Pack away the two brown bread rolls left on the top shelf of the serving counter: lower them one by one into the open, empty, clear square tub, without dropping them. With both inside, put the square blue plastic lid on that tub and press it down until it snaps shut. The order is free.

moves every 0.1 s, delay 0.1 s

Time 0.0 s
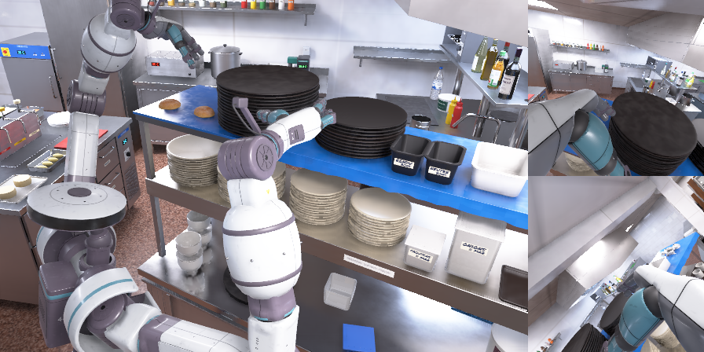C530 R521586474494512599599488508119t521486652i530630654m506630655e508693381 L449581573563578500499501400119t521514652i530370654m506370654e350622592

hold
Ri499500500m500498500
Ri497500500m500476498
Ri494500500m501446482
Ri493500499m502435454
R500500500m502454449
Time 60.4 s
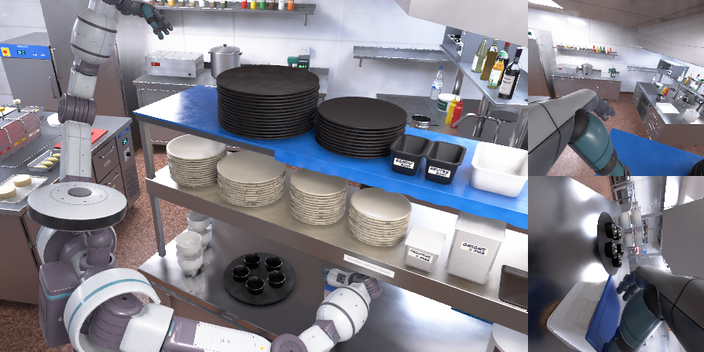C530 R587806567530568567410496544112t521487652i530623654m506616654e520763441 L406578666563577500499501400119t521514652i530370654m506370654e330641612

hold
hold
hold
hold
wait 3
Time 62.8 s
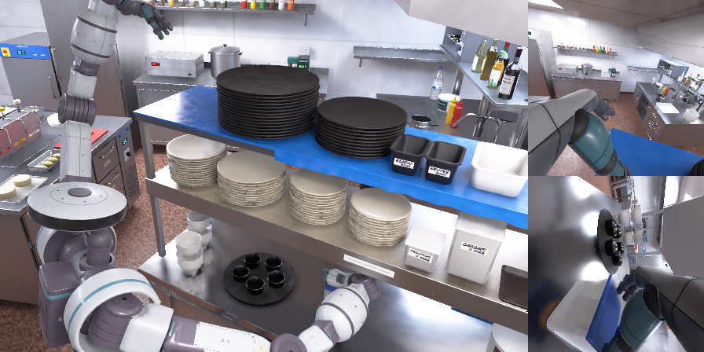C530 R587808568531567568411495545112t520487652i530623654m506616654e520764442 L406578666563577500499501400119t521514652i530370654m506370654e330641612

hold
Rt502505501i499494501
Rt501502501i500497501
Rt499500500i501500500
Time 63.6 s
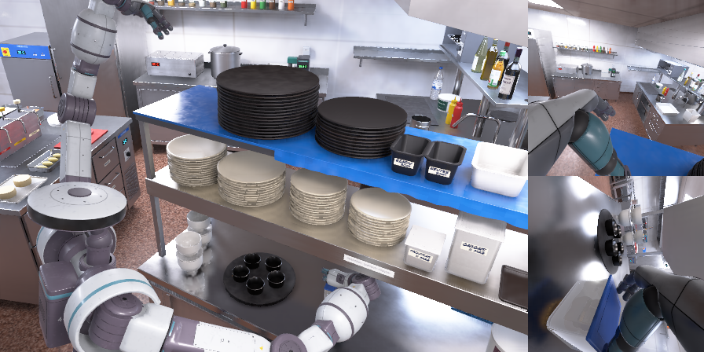C530 R587808568531567568411495545115t520485651i530625654m506617654e520764442 L406578666563577500499501400119t521514652i530370654m506370654e330641612

Rt501496499i500505500m500506500
Rm500510500
Rt501499500m500509500
Rt501502501
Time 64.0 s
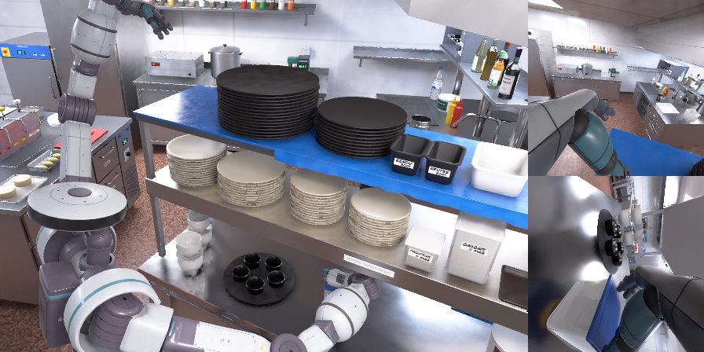C530 R587808568530567568411495545119t521482650i530630653m506626654e520764442 L406578666563577500499501400119t521514652i530370654m506370654e330641612

R500497500t501504501
R500492500t500504501i500501499m500499500
R500489500t500505502i500498501m500496500
R500489500t500506502i500497501
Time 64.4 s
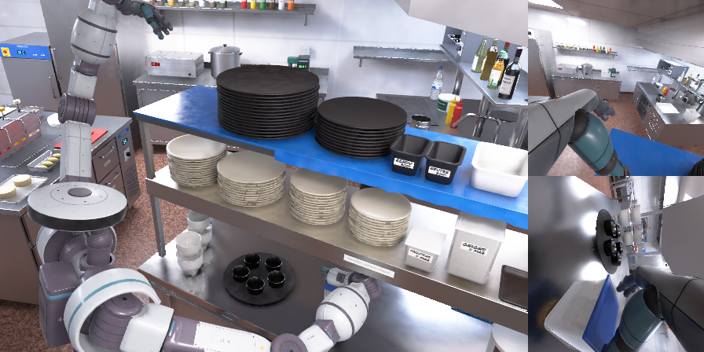C530 R587806568531567568411495545119t522486652i530630653m506628654e520763442 L406578666563577500499501400119t521514652i530370654m506370654e330641612

R500493500
Ri500497501
Ri500497500m500499500
Rt499502500m500497500
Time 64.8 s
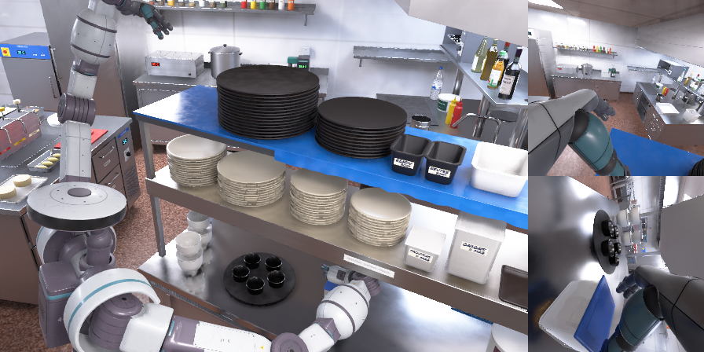C530 R587804568531567568411495545114t522491653i530626655m506625654e521762441 L406578666563577500499501400119t521514652i530370654m506370654e329641612

Rt500505500i500495500m500494500
R500499500t500508500i500493500m500491500
Rt500509500i500491500m500490500
Rt500510500i500490500m500495501
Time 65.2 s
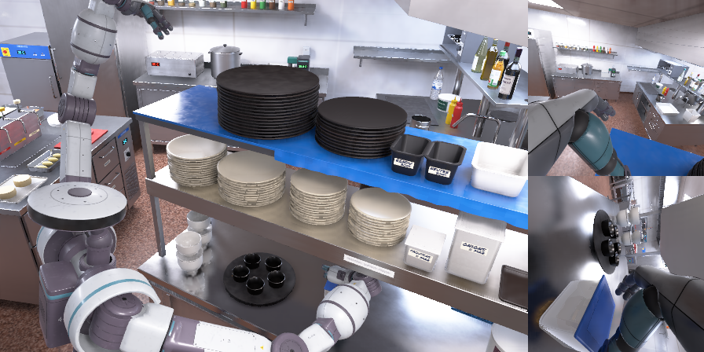C530 R587803568530567568411495545098t522499654i530618655m506617654e521762441 L406578666563577500499501400119t521514652i530370654m506370654e330641612

Rt500503500i500496500m500495501
Rt500503500i500495500m500495500
Rt500499500i499500500m500500499
Rt500509500i500494500m500499499
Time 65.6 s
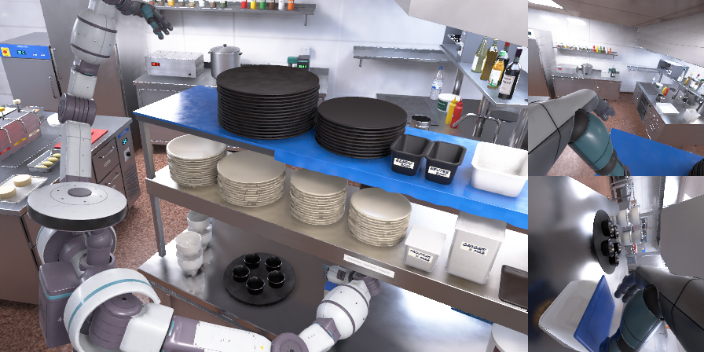C530 R587803568530567568411495545085t522505654i530610655m506610655e521762441 L406578666563577500499501400119t521514652i530370654m506370654e330641612

Rt500500499i500499500m500498500
Rt500501500i500499500
Rt500509500i500493500m500495500
Rt500501500i500501500m499500500
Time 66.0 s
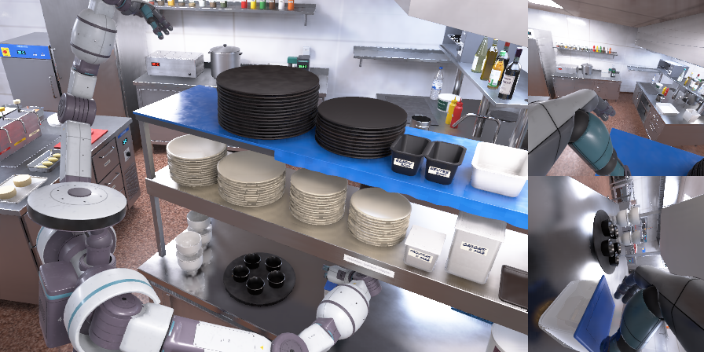C530 R587803568531567568411495545080t522507653i530608655m506608654e521762441 L406578666563577500499501400119t521514652i530370654m506370654e330641612

Rt500498500i500502500m500501500
hold
hold
hold
hold
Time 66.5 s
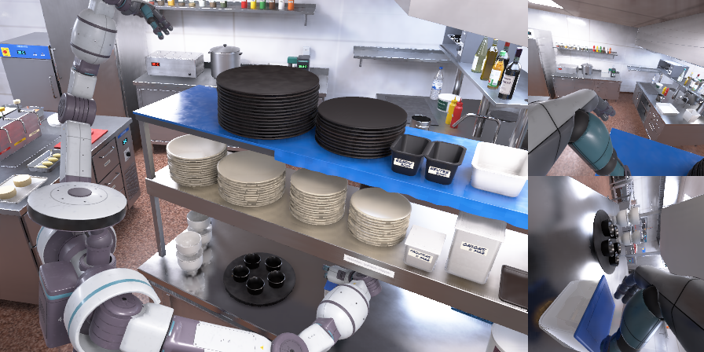C530 R587803568531567568411495545080t522508654i530608655m506608654e521762441 L406578666563577500499501400119t521514652i530370654m506370654e330641612

R500501500
R500503500
R500504500
R500503500
R500502500
R499503500
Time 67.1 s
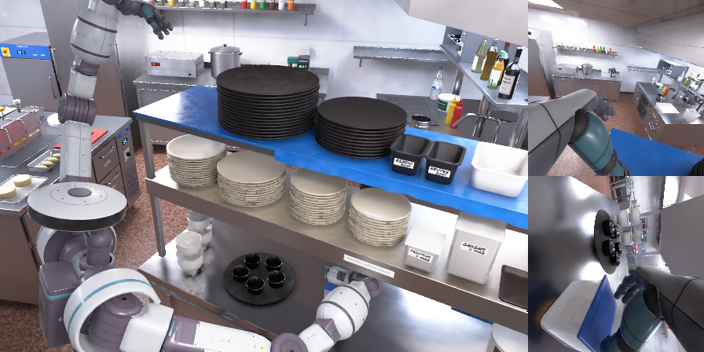C530 R587805568530567568411495545080t522508654i530608655m506608654e520762441 L406578666563577500499501400119t521514652i530370654m506370654e330641612

R499503500
R500503500
R500503500
R500504500
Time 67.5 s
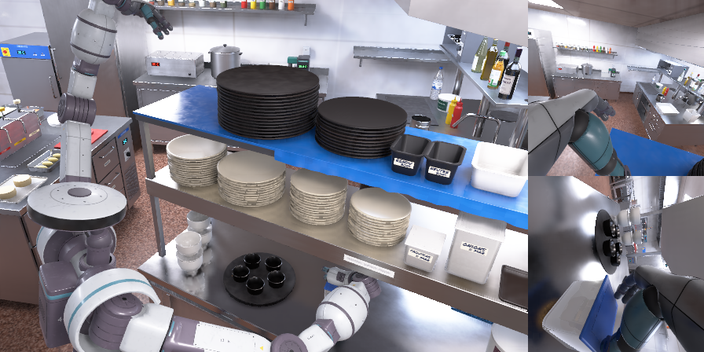C530 R587806568531567568411495545080t521508654i530608655m506608654e520763441 L406578666563577500499501400119t521514652i530370654m506370654e330641612

R500505500
R500506500
R500507501
R501508501i502500500
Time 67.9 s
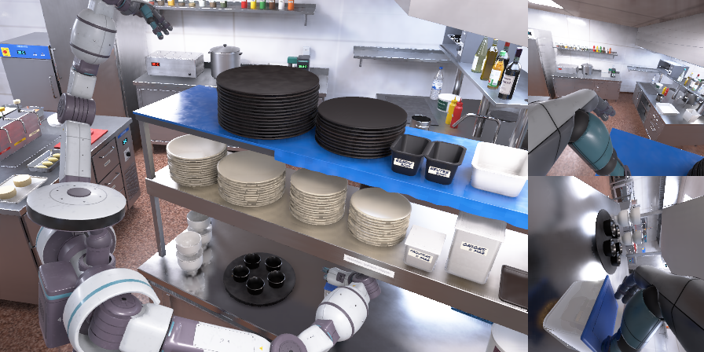C530 R587806568531567568411495545080t520508653i528608655m506608654e520763441 L405578666563577500499501400119t521514652i530370654m506370654e329641612

R501508501t503500500
R501509501i503500500
R501510501
R501501501500500500500t505500500 L503501501
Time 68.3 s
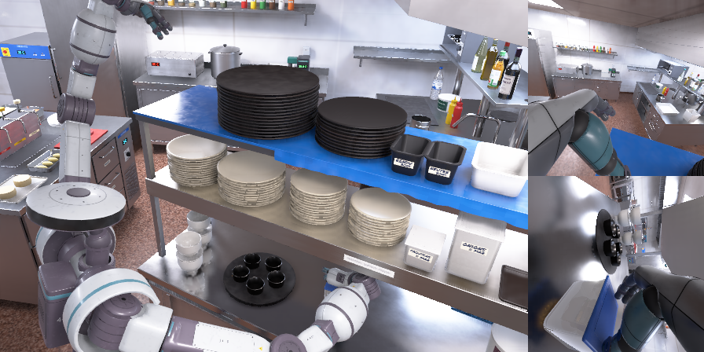C530 R587806568531566568411495545080t519508653i528608654m506608654e520763442 L405578666563577500499501400119t521514652i530370654m506370654e330641612

R501501500499500500500i504500500
Rt505499500 L502500501
Rt504499500
hold
